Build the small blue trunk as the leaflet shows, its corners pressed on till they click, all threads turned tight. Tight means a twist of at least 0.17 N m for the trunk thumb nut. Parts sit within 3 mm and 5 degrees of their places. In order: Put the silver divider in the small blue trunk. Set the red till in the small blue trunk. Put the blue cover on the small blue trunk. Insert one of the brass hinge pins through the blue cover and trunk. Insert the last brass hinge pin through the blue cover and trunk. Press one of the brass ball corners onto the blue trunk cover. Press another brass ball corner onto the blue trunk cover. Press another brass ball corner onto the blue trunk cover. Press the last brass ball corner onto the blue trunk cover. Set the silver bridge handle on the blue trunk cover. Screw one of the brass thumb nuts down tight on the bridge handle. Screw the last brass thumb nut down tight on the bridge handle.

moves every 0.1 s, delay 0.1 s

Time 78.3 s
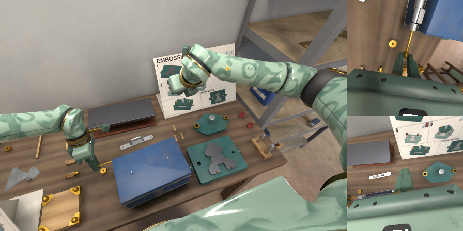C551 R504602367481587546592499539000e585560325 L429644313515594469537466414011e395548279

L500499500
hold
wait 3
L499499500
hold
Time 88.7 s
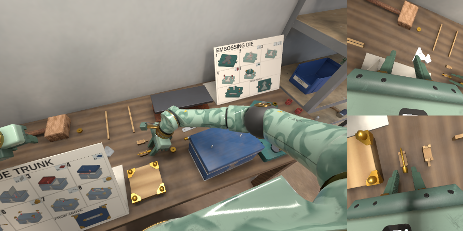C551 R474663337455588485469500595031e558582319 L387605317479587545590499544044e365529235

R500503499
R500501499
R500500500
R500500500500500500469
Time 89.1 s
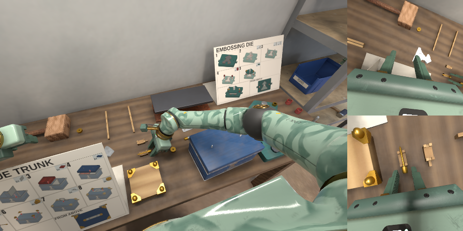C551 R474665337455588485469500595031e557583318 L387605317479587545590499544044e365529235

R500499500
hold
hold
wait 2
R500493500
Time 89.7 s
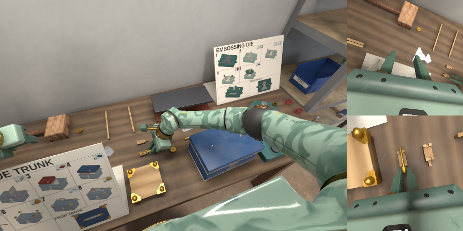C551 R474665338455588485469500595011e557583318 L387605317479587545590499544044e365529235

R502486500
R509477502
R517470504500499500500
R528463507
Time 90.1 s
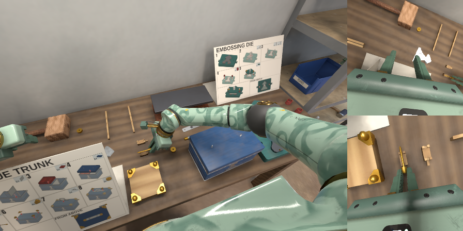C551 R475659338455588486469500595011e561580320 L387605317479587545590499544044e365529235

R537458509499498501500
R542455510499498501500
R544456511
R546461512500498500500
